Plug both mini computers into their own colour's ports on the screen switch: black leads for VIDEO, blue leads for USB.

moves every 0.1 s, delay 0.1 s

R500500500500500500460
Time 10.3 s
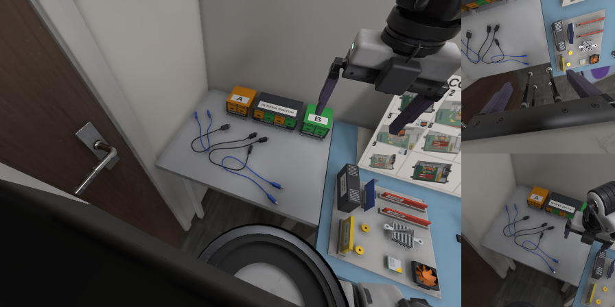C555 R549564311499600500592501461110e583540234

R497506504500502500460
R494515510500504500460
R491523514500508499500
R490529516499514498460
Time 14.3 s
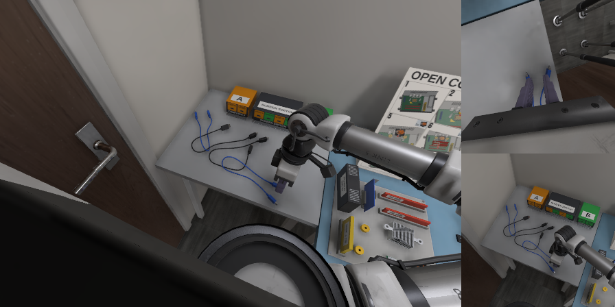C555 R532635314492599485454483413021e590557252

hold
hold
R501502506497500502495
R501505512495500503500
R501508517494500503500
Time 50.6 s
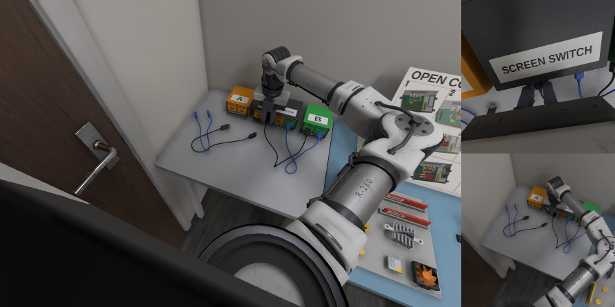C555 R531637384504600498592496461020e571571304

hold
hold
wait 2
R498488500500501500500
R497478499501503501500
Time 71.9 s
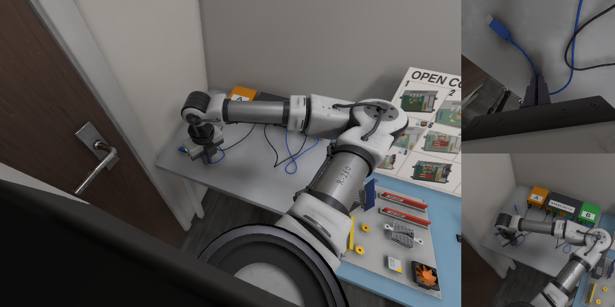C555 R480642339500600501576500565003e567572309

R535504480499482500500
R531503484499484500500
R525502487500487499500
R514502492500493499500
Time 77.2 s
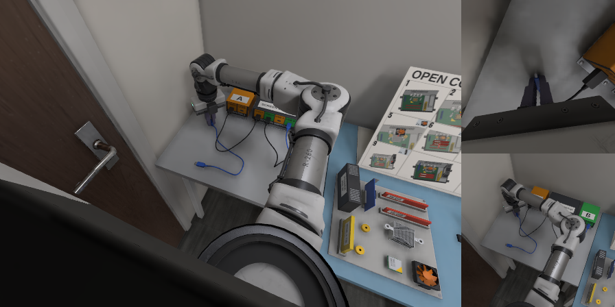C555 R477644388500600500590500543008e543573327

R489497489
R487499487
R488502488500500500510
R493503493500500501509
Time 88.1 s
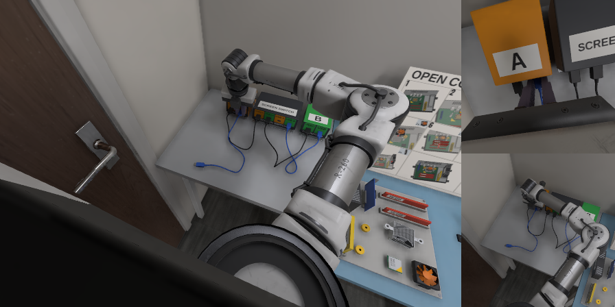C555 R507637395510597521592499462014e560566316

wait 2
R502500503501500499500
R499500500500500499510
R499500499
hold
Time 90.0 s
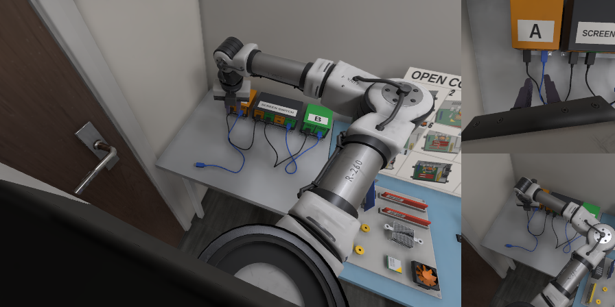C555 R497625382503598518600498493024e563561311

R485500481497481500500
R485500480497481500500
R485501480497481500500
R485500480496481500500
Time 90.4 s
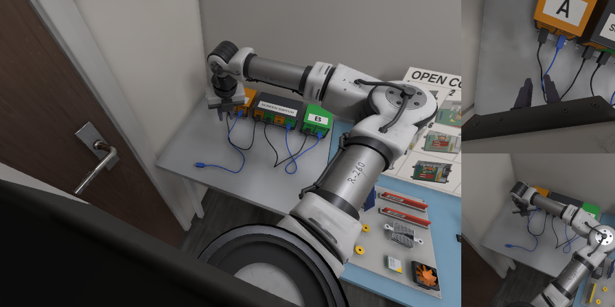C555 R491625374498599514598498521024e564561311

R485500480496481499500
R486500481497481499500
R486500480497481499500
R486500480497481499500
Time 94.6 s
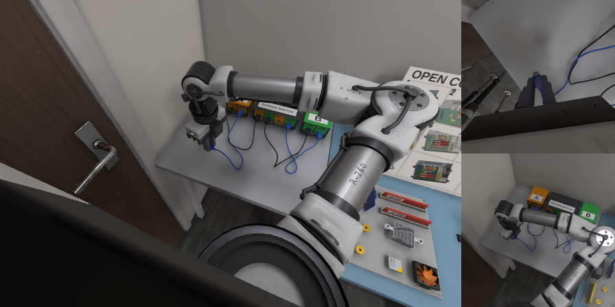C555 R483625346500600500566500575014e566560308

R528499515500518500500
R528500515500519500500
R529500516500519499500
R529499515501518499500
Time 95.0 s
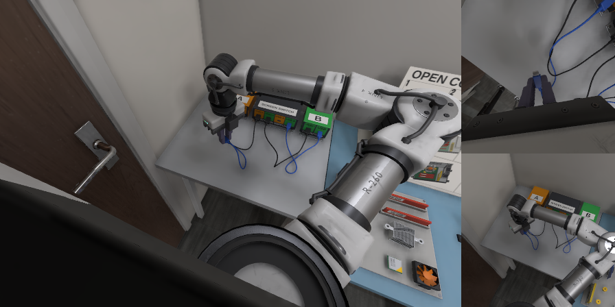C555 R495624352501600501584499554014e571560302

R528499515501518500500
R528500515500519500500
R528500515500519500500
R529500515501518499500
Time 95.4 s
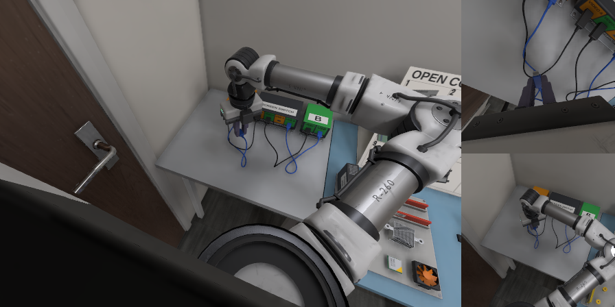C555 R507624359501600500596499529014e575560298

R528499515501518499500
R528499515500518499500
R528499515500519500500
R528499515500519500500
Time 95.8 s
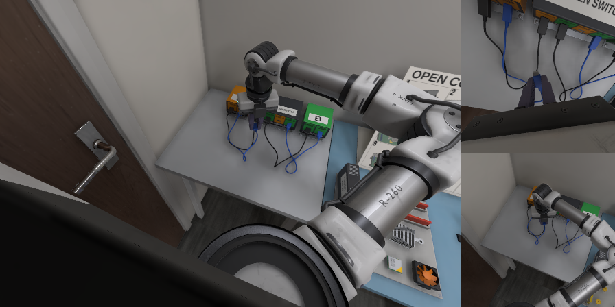C555 R519624365502600500600498503014e576559295

R529500515500518499500
R529500515500518499500
R528503515501518499500
R524514514501516500500
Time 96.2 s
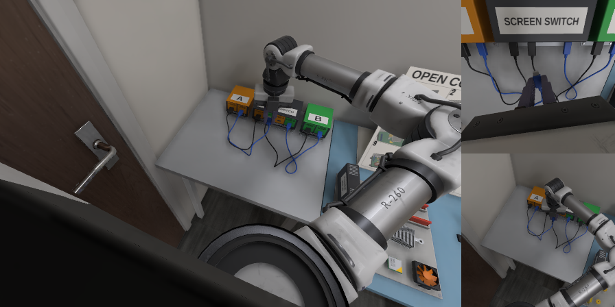C555 R532624371502600499597497475014e577559294

R520526513500512500500
R512530509500507500500
R504525504
R500514501
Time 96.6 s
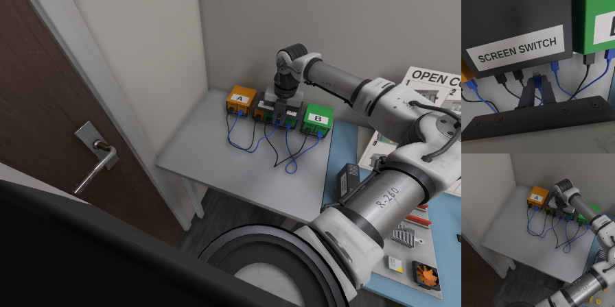C555 R539634376502600499592497460014e577565295

hold
hold
hold
R501499503500500501500
R502499506
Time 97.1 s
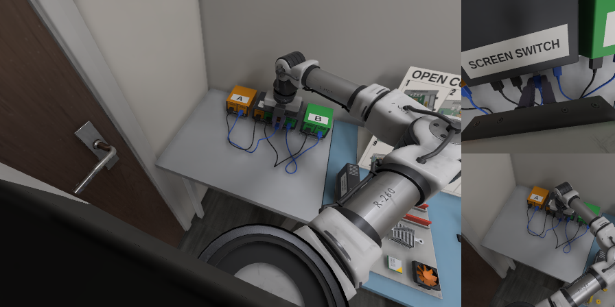C555 R539636376502600499592498461014e577566296

R502501505500500501500
R501502503
R501502502
R501500502
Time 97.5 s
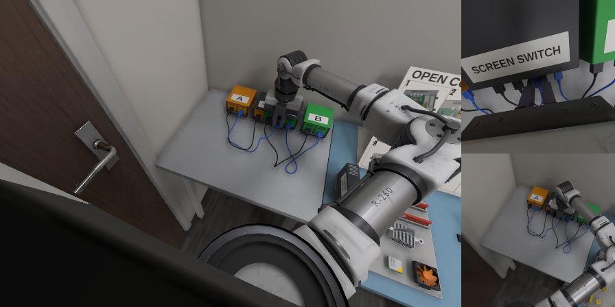C555 R540637378501600499592499461014e577567297

R502500504
R503500507501500500500
R504500508502500499500
R505500509503500499500
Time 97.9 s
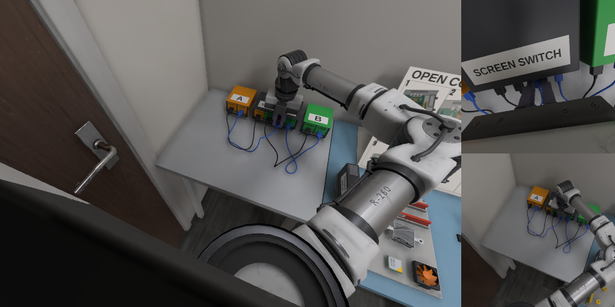C555 R540637379501600499592499461014e576567298

R504500508503500499500
hold
hold
R501500503501500499500
R500500500500500499510
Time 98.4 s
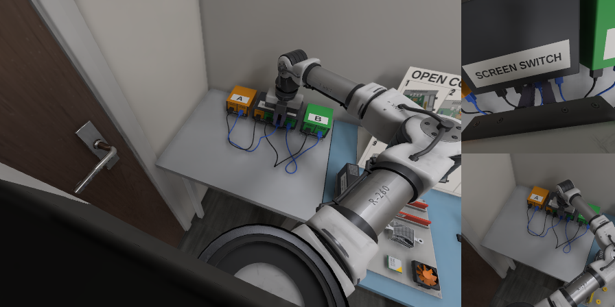C555 R540637380501600500592499461014e576567298

R500500499
hold
hold
hold
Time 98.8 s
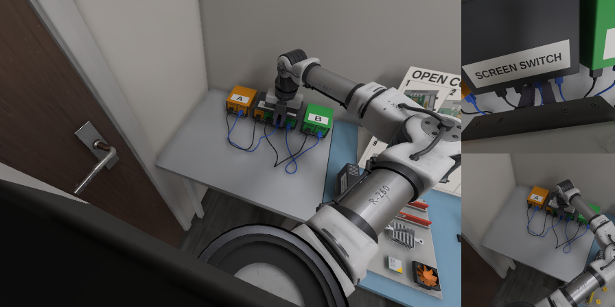C555 R540637380502600499592498461023e576567298

hold
hold
hold
R499488500
R499474500500500500540
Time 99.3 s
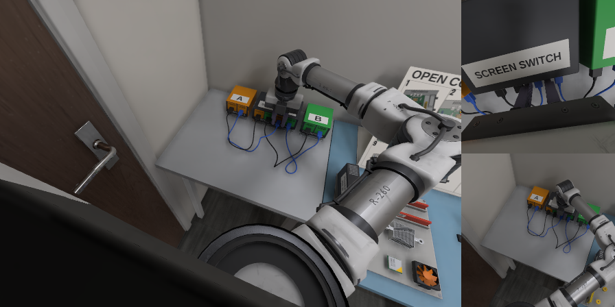C555 R540635380502600500592498461024e576566297

R498460497500500500540
R497451494500500500540
R495448489500500501540
R494451486500500501533
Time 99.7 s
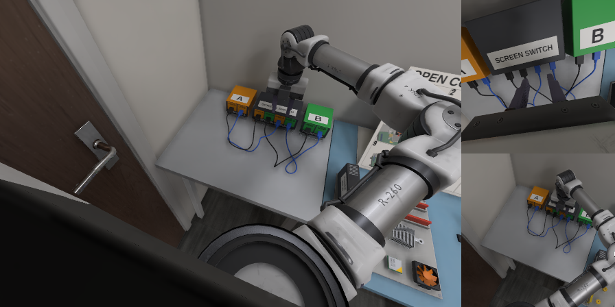C555 R539615377501600500592499461051e576556295

R495461487500500501500
R496472490
R498486495
hold
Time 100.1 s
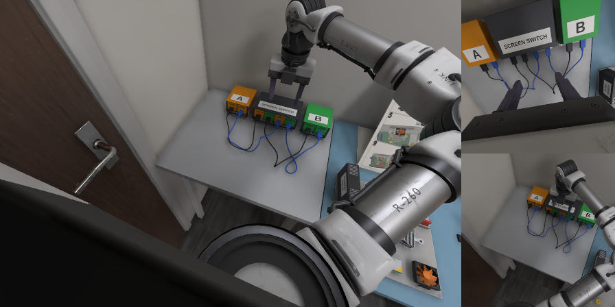C555 R537603373501600500592500461069e576550291

R500500500
hold
hold
hold
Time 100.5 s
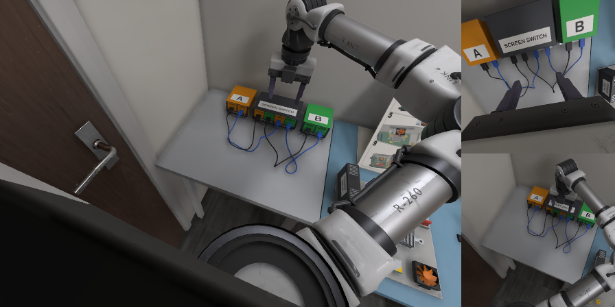C555 R537603373500600500592500461069e576550291

hold
hold
hold
hold
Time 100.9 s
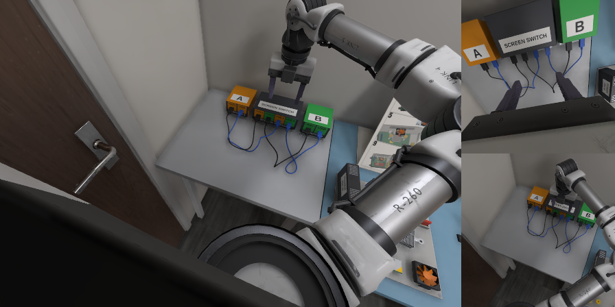C555 R537603373500600500592500461069e576550291

done
